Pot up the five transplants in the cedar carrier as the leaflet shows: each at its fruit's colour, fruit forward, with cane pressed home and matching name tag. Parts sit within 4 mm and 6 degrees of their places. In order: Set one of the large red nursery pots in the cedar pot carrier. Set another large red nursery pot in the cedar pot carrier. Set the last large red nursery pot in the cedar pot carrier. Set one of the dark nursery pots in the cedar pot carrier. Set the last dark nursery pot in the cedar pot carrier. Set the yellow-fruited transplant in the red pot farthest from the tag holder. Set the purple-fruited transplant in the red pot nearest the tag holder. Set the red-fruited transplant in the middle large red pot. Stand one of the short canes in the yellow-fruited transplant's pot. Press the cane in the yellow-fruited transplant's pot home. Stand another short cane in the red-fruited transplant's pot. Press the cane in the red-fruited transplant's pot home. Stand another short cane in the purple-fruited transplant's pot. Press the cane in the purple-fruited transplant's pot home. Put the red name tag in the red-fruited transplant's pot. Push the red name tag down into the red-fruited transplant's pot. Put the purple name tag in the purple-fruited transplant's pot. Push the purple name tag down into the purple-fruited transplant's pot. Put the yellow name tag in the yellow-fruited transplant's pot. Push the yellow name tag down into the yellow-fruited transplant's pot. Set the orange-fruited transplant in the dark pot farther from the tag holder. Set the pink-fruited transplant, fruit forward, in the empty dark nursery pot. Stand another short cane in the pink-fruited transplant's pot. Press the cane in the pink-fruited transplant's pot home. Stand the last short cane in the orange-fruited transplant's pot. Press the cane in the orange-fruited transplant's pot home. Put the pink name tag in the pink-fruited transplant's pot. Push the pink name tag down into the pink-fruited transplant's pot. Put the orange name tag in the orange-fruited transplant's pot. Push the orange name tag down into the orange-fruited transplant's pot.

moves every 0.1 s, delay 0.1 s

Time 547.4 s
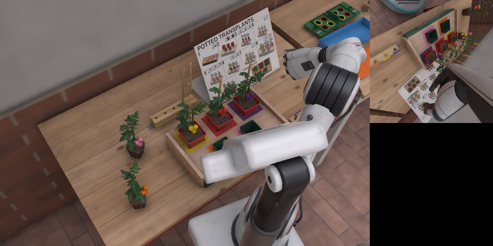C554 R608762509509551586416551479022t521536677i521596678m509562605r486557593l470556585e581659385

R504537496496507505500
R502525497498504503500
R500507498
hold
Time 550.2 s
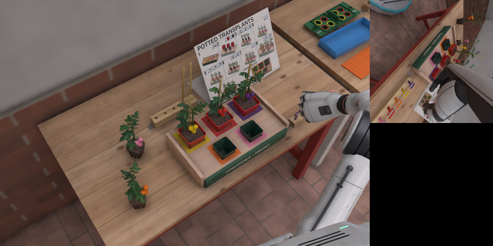C554 R622781469514557581410541486022t521536677i521596678m509562605r486557593l470556585e597665355

hold
hold
hold
hold
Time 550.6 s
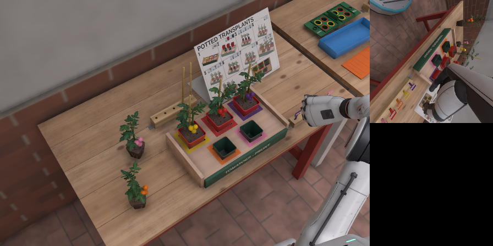C554 R622781467514558580410541486022t521536677i521596678m509562605r486557593l470556585e598665352

R503504502502497497500
R508511506505493495500
R512516509507490493500
R514518510508488491500
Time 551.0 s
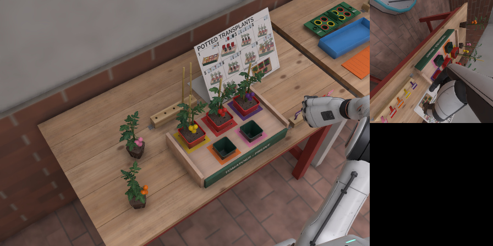C554 R624783469512554583412545483022t521536677i521596678m509562605r486557593l470556585e600667354

R514520511508488490500
R515520511509488490500
R515520511509488490500
R516520512509488490500
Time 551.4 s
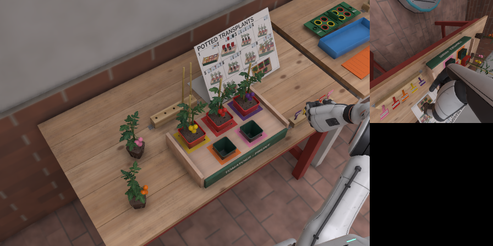C554 R630791475502542591424559474022t521536677i521596678m509562605r486557593l470556585e606676360

R516519512509488490500
R516519512508488490500
R515519512508488490500
R515519513509488491500
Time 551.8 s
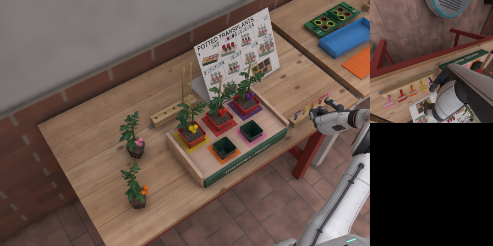C554 R637800481489531595439573469022t521536677i521596678m509562605r486557593l470556585e613687366

R515519512509488491500
R514517511508490491500
R511513508506492493500
R508509506504494495500
